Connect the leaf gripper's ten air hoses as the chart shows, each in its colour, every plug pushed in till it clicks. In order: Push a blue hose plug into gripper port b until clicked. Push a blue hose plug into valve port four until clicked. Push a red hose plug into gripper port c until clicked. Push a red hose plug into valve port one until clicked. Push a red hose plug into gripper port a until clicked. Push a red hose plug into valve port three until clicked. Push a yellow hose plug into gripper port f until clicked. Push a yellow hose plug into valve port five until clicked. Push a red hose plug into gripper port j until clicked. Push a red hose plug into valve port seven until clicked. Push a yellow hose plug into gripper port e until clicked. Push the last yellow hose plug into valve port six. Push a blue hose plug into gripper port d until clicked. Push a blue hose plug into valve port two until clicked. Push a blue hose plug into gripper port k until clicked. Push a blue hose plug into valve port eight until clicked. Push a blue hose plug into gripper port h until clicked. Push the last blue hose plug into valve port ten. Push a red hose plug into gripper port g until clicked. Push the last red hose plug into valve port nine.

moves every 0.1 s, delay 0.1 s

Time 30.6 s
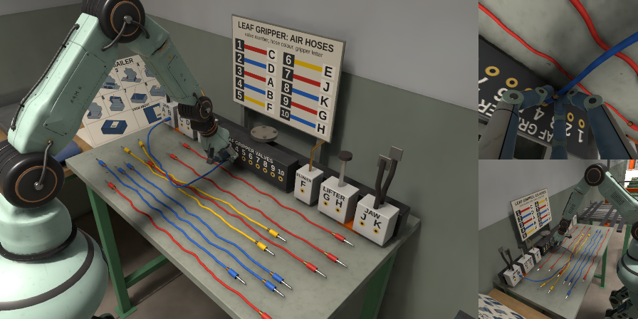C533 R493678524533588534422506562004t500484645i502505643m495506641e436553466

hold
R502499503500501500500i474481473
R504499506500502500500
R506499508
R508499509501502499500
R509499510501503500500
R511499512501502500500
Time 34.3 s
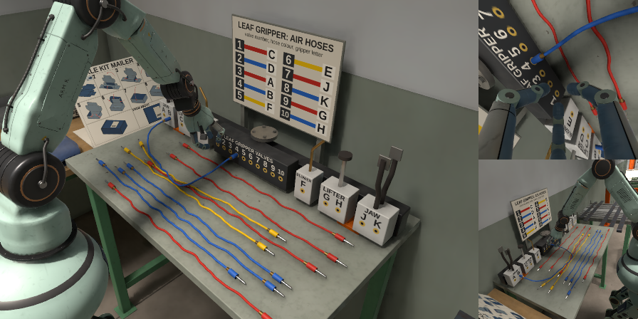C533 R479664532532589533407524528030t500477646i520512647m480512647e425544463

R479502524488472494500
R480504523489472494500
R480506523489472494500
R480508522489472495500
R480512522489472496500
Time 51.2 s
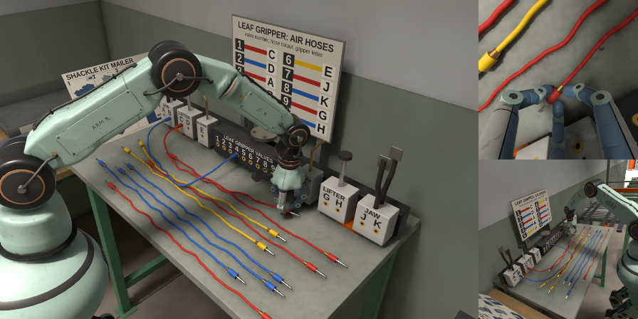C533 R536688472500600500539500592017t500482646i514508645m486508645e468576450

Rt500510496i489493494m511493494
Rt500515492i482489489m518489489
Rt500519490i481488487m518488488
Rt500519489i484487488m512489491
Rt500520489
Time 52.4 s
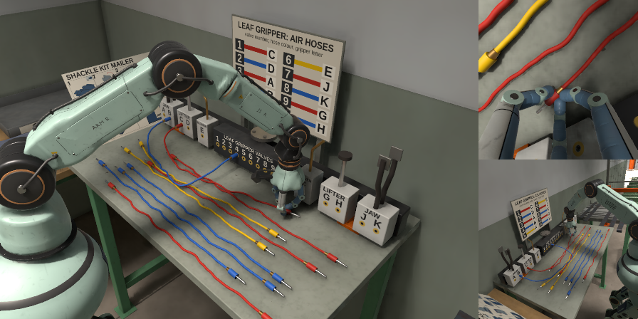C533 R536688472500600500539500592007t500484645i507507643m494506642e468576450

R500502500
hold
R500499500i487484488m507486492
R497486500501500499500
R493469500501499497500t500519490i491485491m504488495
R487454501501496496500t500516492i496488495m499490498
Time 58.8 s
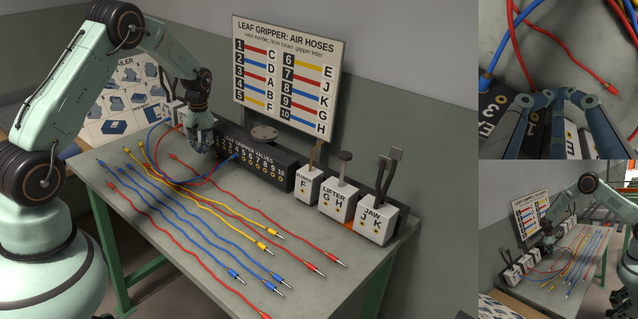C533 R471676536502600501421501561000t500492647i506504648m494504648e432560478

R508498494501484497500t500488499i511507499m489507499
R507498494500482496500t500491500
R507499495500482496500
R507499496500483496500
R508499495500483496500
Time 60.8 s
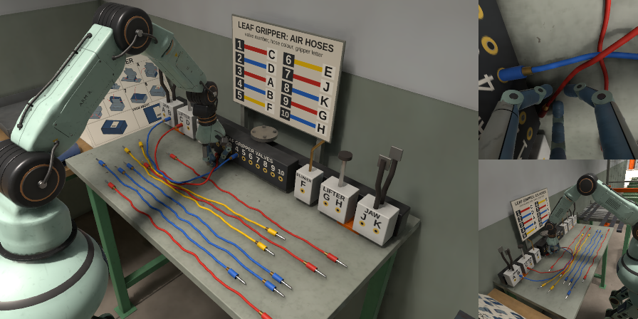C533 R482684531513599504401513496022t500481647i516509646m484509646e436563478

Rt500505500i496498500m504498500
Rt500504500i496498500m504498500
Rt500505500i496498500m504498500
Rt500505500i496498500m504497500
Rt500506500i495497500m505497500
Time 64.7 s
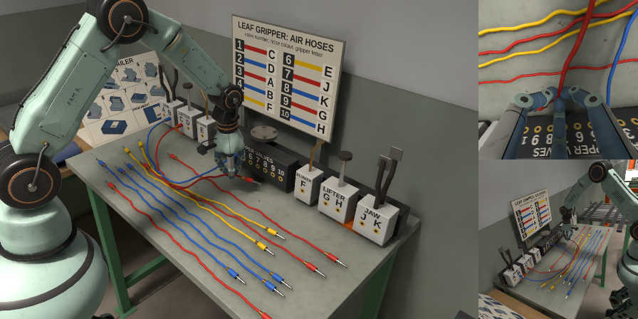C533 R498673494504600501496499600005t500491648i509506647m492507648e441550457

R517531497500518502500
R511527498499510502500
R506520499499503502500
R502511500
R500504500m515489489
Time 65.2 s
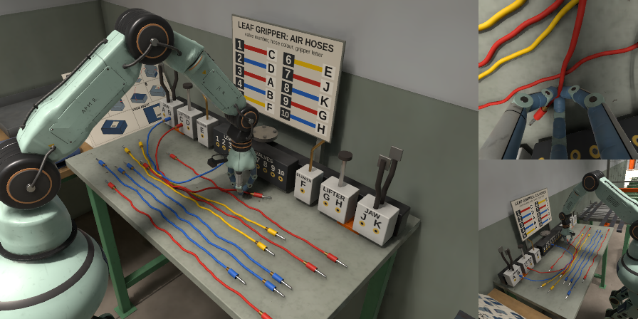C533 R504687493500600500518500598005t500491648i509506647m492507648e452562461

Rt500508495i490494493m509492493
R500499500t500496498i501500498m497499497
Rt500488499i509505499m490504499
R500499500t500487500i511506500m488504500
R500497500t500489500m488505501
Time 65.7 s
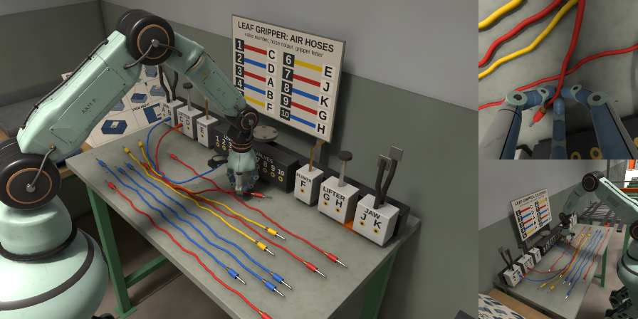C533 R504687493500600500517500599016t500483647i513508646m487508646e452563461

R500495500t500496499i505502500m495502500
R500492500i501501500
R499489500t500501500m501500500
R499492500
R500497500
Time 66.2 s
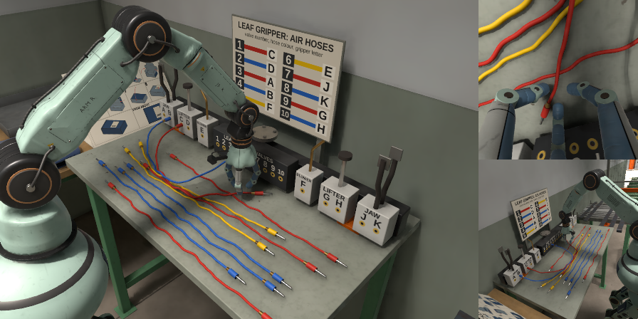C533 R504683493500600500517500599031t500477646i520512647m480512646e451561460

hold
hold
R506500497501496499500
R511499495503492497500
R510499495503488497500
R506499496503485497500
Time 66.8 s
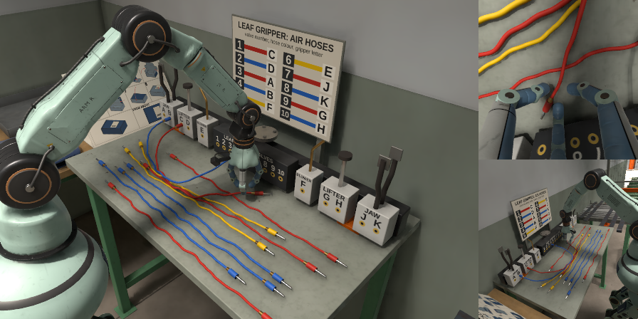C533 R507683492502600503509497600030t500477647i520512647m480512646e451560459

R507499496503485496500
R508499496502488496500
R505500497501493498500
R502500499
hold
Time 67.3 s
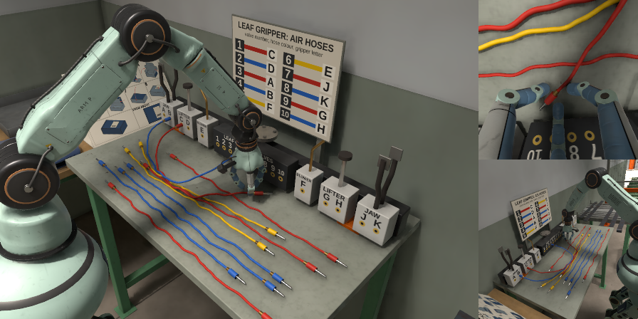C533 R510682490507600507488494599030t500477647i520512647m480512646e451559457

R500500500
R501501500
R507503503500499499500
R513504506500498499500
R513505506500498500500
R510506504
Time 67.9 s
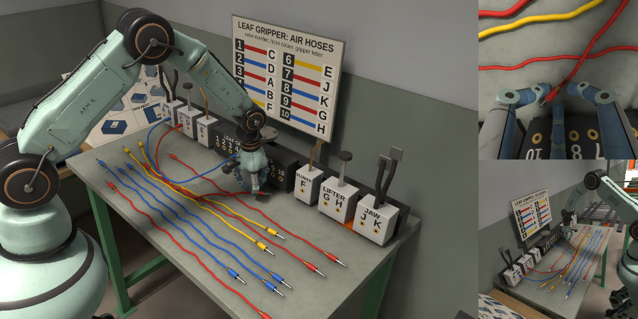C533 R514683492507600507486494599030t500477647i520512647m480512646e453561457

R505507502500499499500t500506498i493496497m507496497
R502507500499499500500t500502500i498498500m502499500
R500505495496500503500t500507497i491494496m509495496
R501501492494500506500t500498501i502501501m498501501
R501501494495500505500t500499501
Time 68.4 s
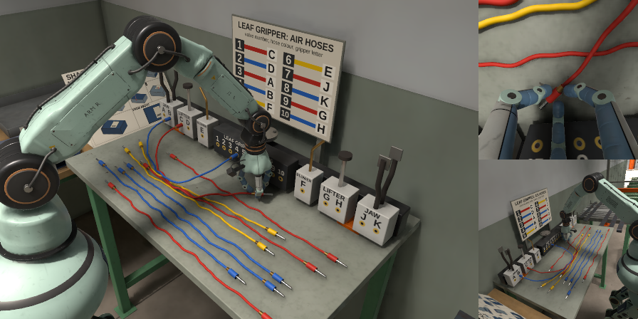C533 R516686491504600503485497599017t500482645i514508644m486508644e456566459

R500504496i504502502
R500505499t500504498i495497498m505497498
R500505500t500510495i486492493m514492493
R500504501496500501500t500516492i479488488m520488488
R500501501493500500500t500517491i479487486m520488486
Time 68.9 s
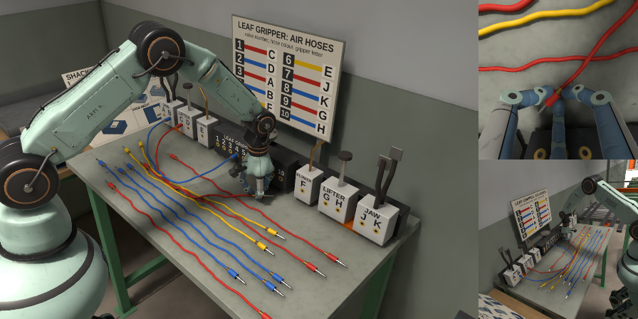C533 R516688490501600499485501599011t500483644i509507643m490507643e458568459

R500501501495500500500i485489489m515489489
R501500501498500500500t500517491
R501500500t500512495i492493495m508493495
Rm507493495
hold
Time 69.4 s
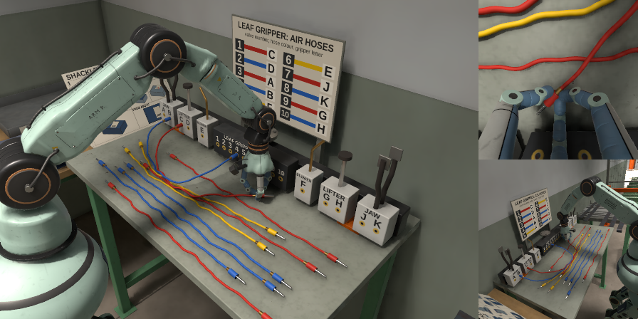C533 R516688490500600493485507599007t500484645i506506642m494507641e458570462

Rt500514493i489491492m510491493
Rt500513494i490492493m508492494
Rt500515492i488491491m511491492
Rt500517491i486489489m513489490
Ri485489488m514489489
R500498500t500512495i491492494m508492495
R498487500501500499500i492493494m507493495
R495472500502499497500i492493495
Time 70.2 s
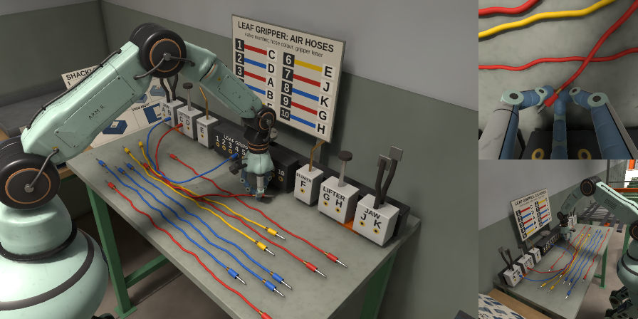C533 R516688490500600493485507599007t500484645i506506642m494507642e458570462

R491457499502498496500t500512494
R486448499502496496500
R478449501502494497500t500513493i490492493m509492493
R470452503502493498500t500515492i488491491m511490492
R462460504502491499500t500517490i486489489m513489489
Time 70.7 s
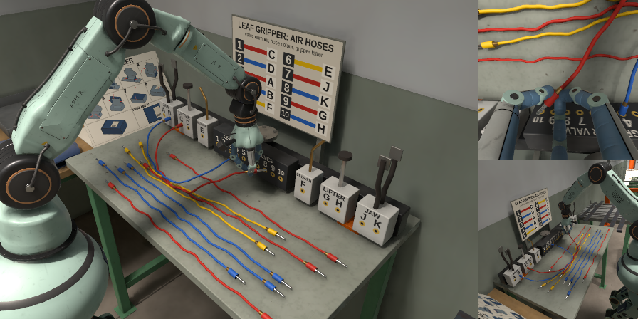C533 R508663490508600498479504598007t500484645i506506642m494507642e444552455

R455466505501489500500i485489488m514488489
R451473506500488501500t500519490i484488488m516487488
R449477507500487502500
R447481508500485502500
R447485511500484502500
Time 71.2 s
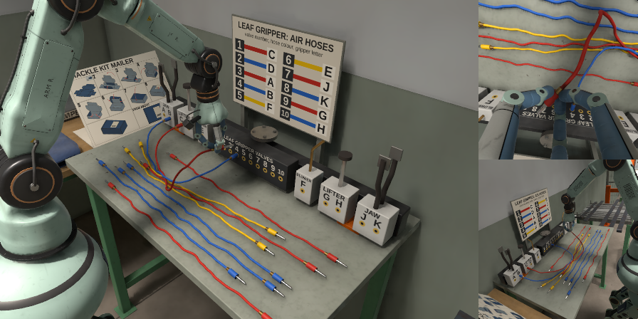C533 R483647493509600502458502591006t500484645i506506642m495507642e423537447

R448492518500482503500
R454501525499481504500
R469515535498483505500
R484527542498485505500
R499535543498488504500
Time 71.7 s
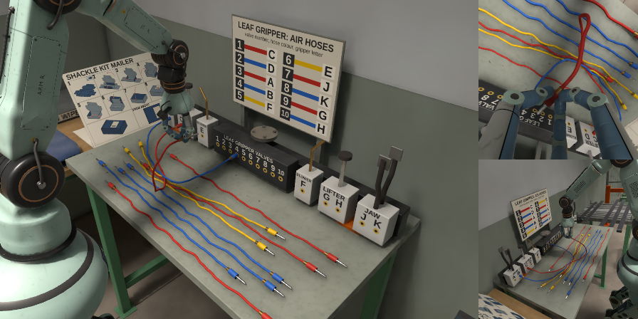C533 R459648507503600502431501573006t500484645i506506642m495507642e414534447

R509539541498491503500
R515540540499493502500
R516539539500495501500
R517536536501496501500
R518532532501497500500
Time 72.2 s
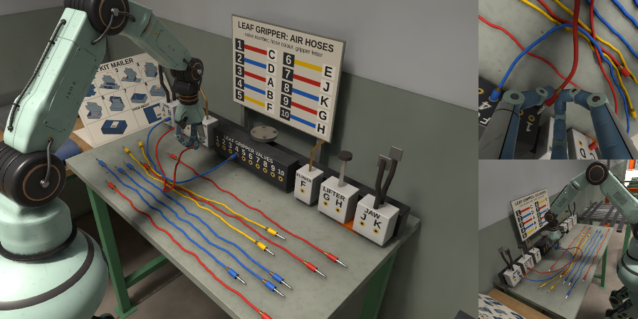C533 R465668528499600498421500562006t500484645i506506642m495507642e427550470

R518524524502499499500
R515516516
R509508508
Rt500517491i487491491m513489490
Rt500515493i489492493m510490492
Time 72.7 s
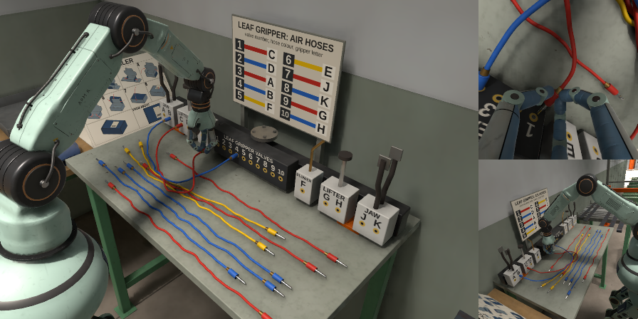C533 R472677538499600500420500560006t500484645i506506642m495507643e433563480

Rt500513493i491493494m509491493
hold
hold
hold
hold
hold
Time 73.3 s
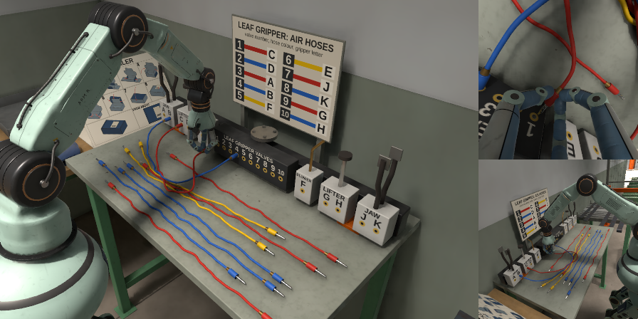C533 R472677538500600500420500560006t500484645i507506643m495507643e433562480

hold
hold
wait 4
R502499501499501500500
R504499502498503501500
R504499503
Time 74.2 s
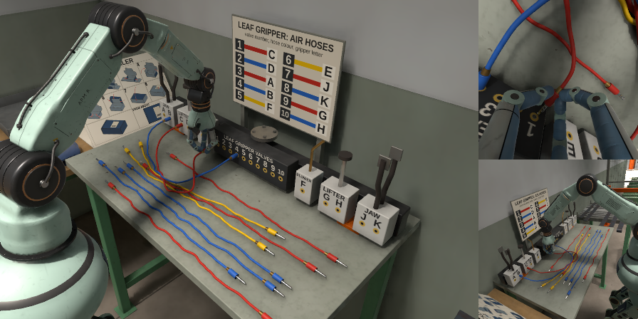C533 R472677538500600499420500561006t500484645i507506643m495507643e434563480

R504500504499501501500
R504500504
R504500504
R504499504501500499500
R503500503503500497500
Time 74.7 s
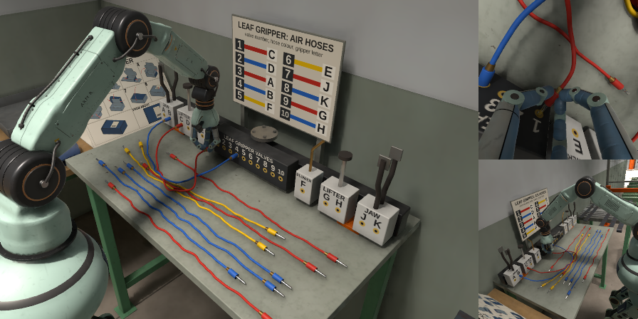C533 R474677540498600498422500562006t500484645i507506643m495507643e435566482

R502500503505500495500
R502499502508500492500
R503499502511500489500
R503500503512500487500t500516492i487492492m511490491
R502500503509500491500t500517491i484491490m512488490
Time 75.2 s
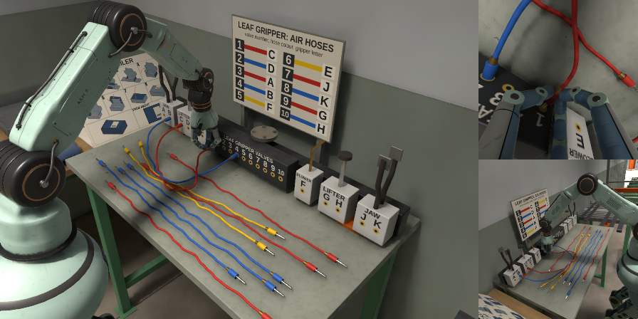C533 R476677541510599509422502562007t500484645i507506643m495507643e433561479

R502499503t500519489i482489487m514487487
R501500502501500499500i483487487m515486487
R501499501
hold
hold
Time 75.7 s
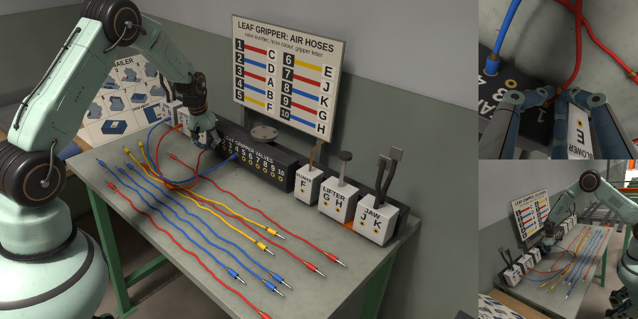C533 R477677542518597517422503563006t500485645i506506643m495507643e431558477

R500500500501500499500t500518490m516487486
R500501499503500497500t500514493i487490491m511490491
R499501498504500495500t500503498i500497498m499497498
R499500499505500495500t500494501i511504503m488503503
R498501498506499494500t500492502i513505504m486505504
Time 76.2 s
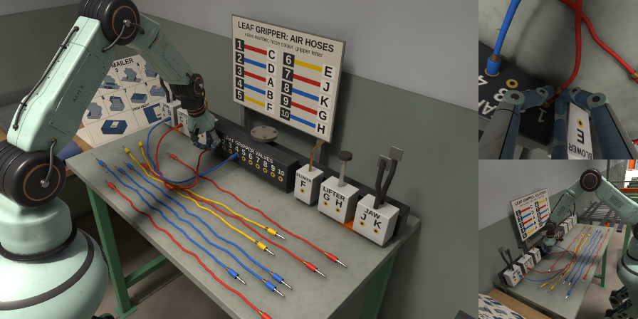C533 R477677542522595520422504563007t500485645i507507643m495508643e430557476

R498502497507499492500t500502500i501498501m499498501
R497503498506499493500t500517493i481488489m519488489
R497502499505500494500t500528484i467480475m533480475
R498501499504500496500t500528482i468481472m530481473
Ri474482476
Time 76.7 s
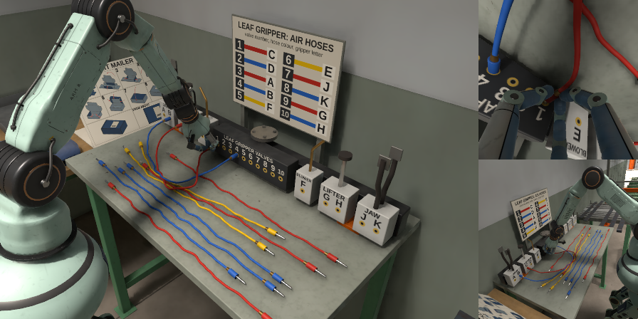C533 R476678542533589531422507562006t500484645i505506642m494507643e428554475

R499500499501500499500m527481475
hold
R500500500500500500500
hold
hold
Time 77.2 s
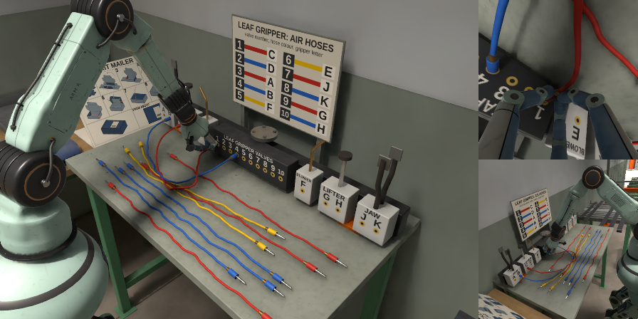C533 R476678542534588533422507562005t500484645i504505642m494507643e427554475

hold
R502501501
R504501503500501501500
R506501505500502501500
R507501507500502501500
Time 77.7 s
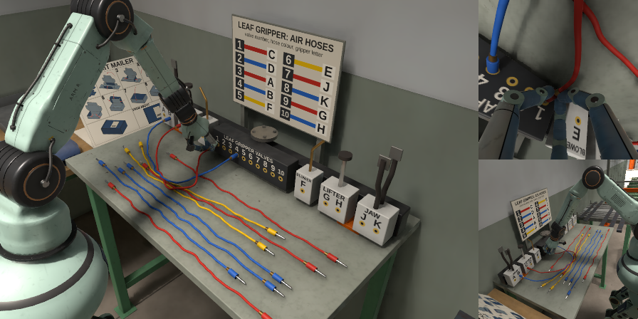C533 R476678542534588533422506563005t500485645i505505642m495507643e428554475

R509501509501502501500
R511501511502502501500
R512501513
R513502514501501500500
R513502513i470482474
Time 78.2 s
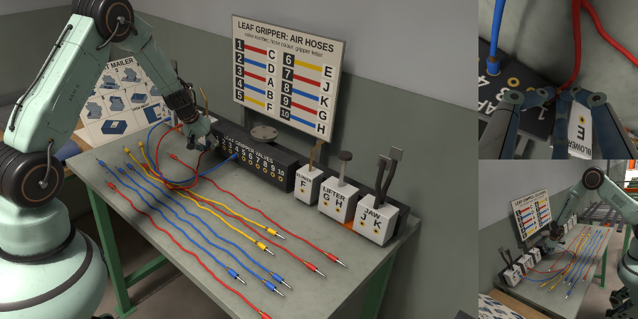C533 R477677543533589532425504566006t500486644i509506643m499508642e429555476

Rt500521488i468483475m517482481
Ri467483474m516482481
Rt500521487i466482473m517481480
hold
Rt500522487i465482472m518481479
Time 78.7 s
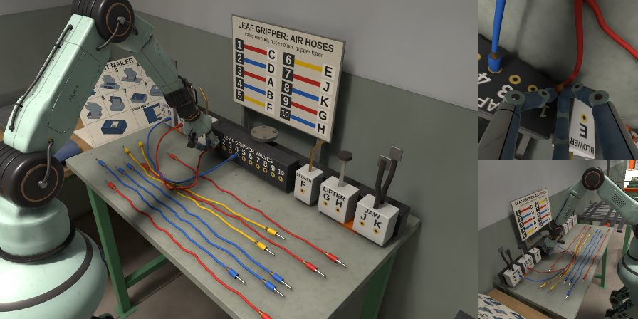C533 R478677543533589531426504567006t500489642i513506644m503507640e429556476

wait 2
R503502503m518482479
R496499496500499500500t500517490i471485479m513485485
R496500495499499500500t500503498i488494493m498495498
R497501496499498499500t500491503i505504501m482504506
R498502497t500488503i509506502m481508506
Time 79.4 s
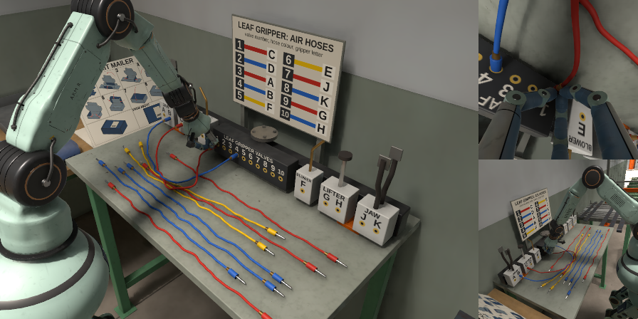C533 R477676543533589531425504566003t500489643i511505644m500505640e428554474

R499502498500498499500t500486505m484507506
R499503499t500492502i508504502
R499503499500499499500t500504501i498499501m502497501
R498503498500498499500m504497500
R498503498t500507499m505497500
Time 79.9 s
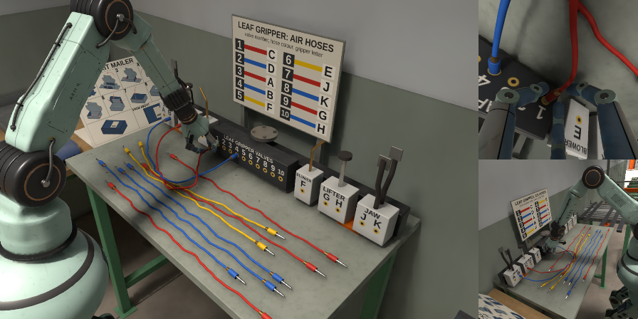C533 R476677541534589532423506564029t500476647i519511647m482511647e427554475

R499502498500499500500t500507499i495497500m505497500
Rt500501500i495497500m505497500
Ri495497500m501499500
Rt500500499i495497499
Ri495497500
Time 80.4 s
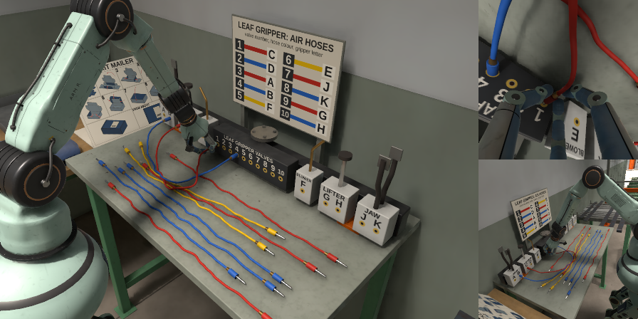C533 R475678541533588533422506562015t500482647i512507647m487508648e428554474

Ri495497499m500500499
Ri495497500
Rt500505498i493496496m507496497
Rt500515492i481489486m519489488
Rt500525486i472483474m529483477
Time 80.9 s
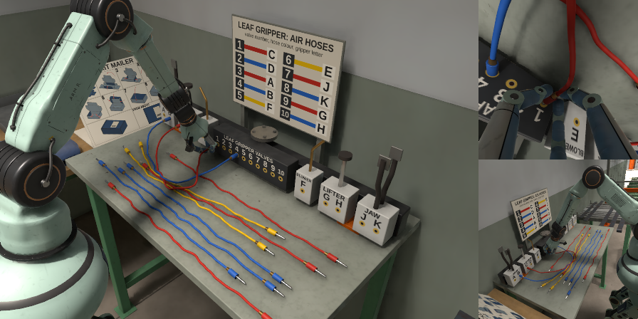C533 R475678541533588533422506562011t500482647i507505648m488507646e428554474

Rt500527483i470481470m530481473
Rt500527482i469481468m530480472
R501498501m528480473
R504497504
R508497508t500526483
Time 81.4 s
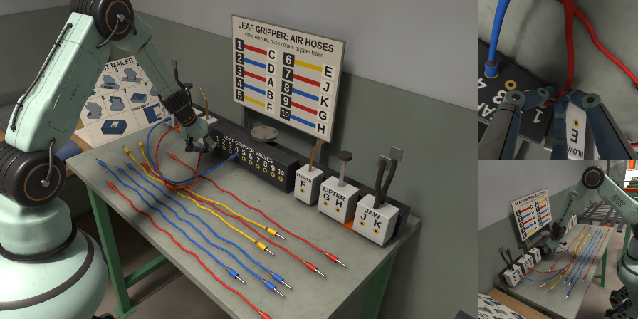C533 R475679541533589532422506562001t500487644i505502645m497506642e428554475

R509497510501501500500
R510496512502502500500m522481477
R511496514
R511495517503500500500t500521487
R512494520503500500500t500519488i468486470
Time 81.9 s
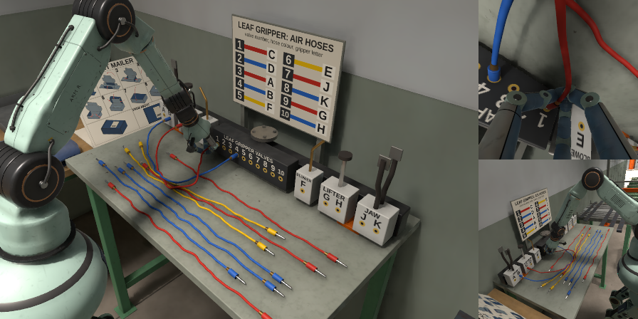C533 R477679540533589530425506566002t500492641i506498643m508509638e429556476

R511493519t500521486m511479483
R508491513502499499500t500523485m506481487
hold
R507492512i463493471
Rt500524484i462492471m505480487
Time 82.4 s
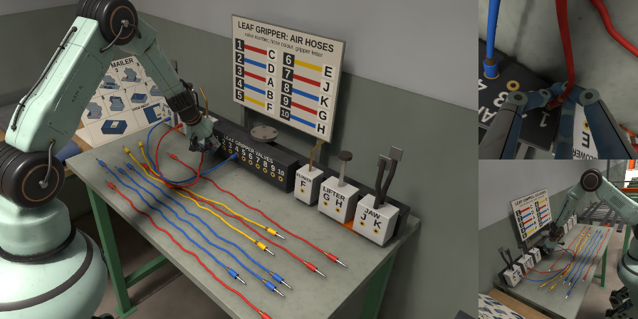C533 R479680543534589531426505567012t500490644i511491643m517507633e430557477

R506493510i462491471m506482488
R503497505501499500500t500516490i470495481m499486495
R499501500500499500500t500500498i490506495m482496506
R498502499499499500500t500489502i507516502m468504512
R498502499t500488503i511518504m464506513
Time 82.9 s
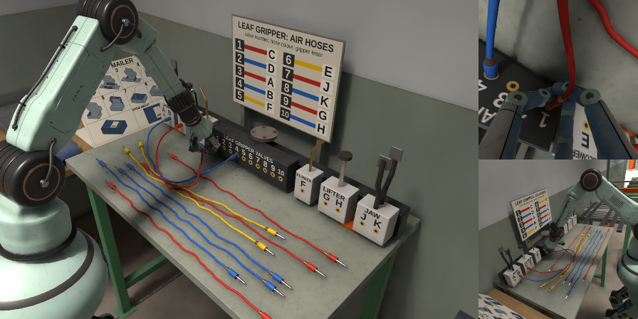C533 R479680543534589531425505566010t500489644i511494643m512509635e430557477

R498501498t500490503i513516504m467506510
Ri507510502m477505504
Ri501503500m488500501
hold
Rm493498501
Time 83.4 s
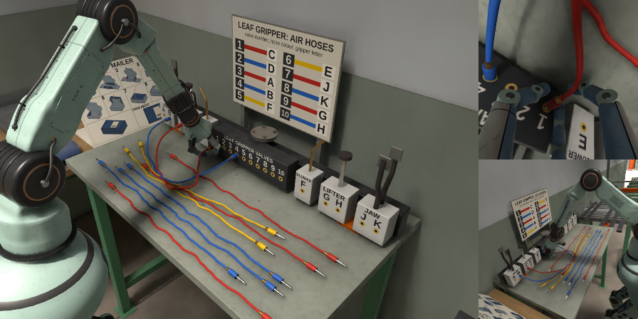C533 R478681542534589531425505566032t500477647i521512647m479514646e429557477

Ri499499500m494498502
Rm494498502
Rm494497502
R501499501
R498497499500499499500m495497501
R496494498500497499500m495496500
R495494498500496499500m497498500
R496495497500497499500m503500499
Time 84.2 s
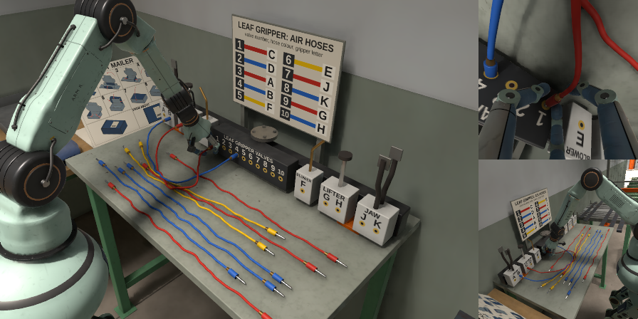C533 R477679542534589532423506564033t500477647i520512647m475510648e428555476

Rm505502499
Rm505502499
hold
Rt500506500i496497500m506498500
hold
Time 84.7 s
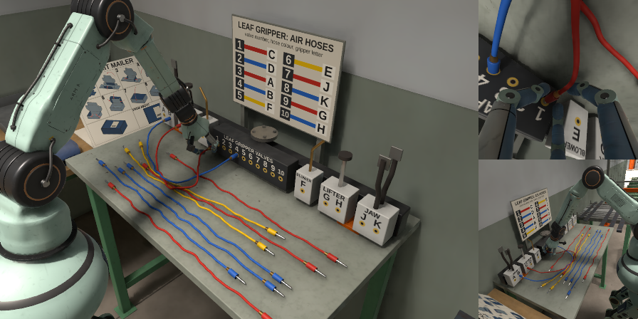C533 R476678541534588533422507562031t500477647i520512647m479512647e428554475

Rt500506500i496497500m505497500
Rt500506500i495498500m505497500
Rt500500499i495498500m505497500
Ri495498500m505497500
Rt500499499i495497499m501499499
